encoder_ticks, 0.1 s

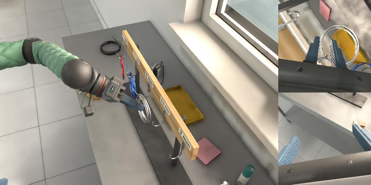R joints 47 32 -12 130 -110 99 -2, 670 -176 221, 52 59 -62, 82 -54 17, 110. L joints 72 36 -58 104 -142 71 -78, 944 100 162, 82 -21 -53, -29 65 -71, 22. Torso joints 464. Base. Camera 906 -415 755, 6 70 -72, 100 -8 0
2583,2417,1915,3532,797,3173,2024,110,2865,2456,1384,3228,432,2855,1159,22,464,0,0,2048

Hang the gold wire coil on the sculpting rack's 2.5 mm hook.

2585,2417,1914,3532,798,3174,2025,110,2835,2493,1431,3295,454,2907,1257,60,462,0,0,2048
